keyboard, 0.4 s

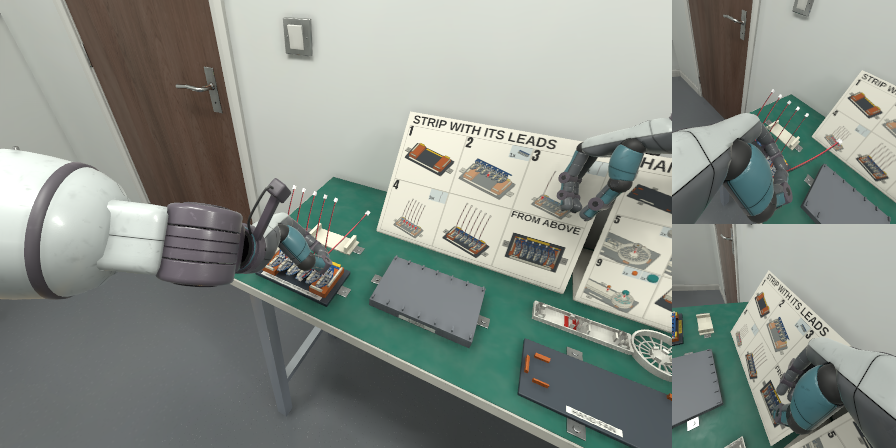R 438 331 481, -22 95 -21, -22 17 96, 15, tips 21 40 153, 30 75 154, 6 75 154. L -18 398 413, 72 68 13, 35 -20 -91, 0, tips 24 -50 133, 28 -65 134, 9 -55 84. Base. Camera 528, 0 61 79, 100 0 0

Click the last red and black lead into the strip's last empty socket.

R> x1 L> a60 w35 i1 e11 l18
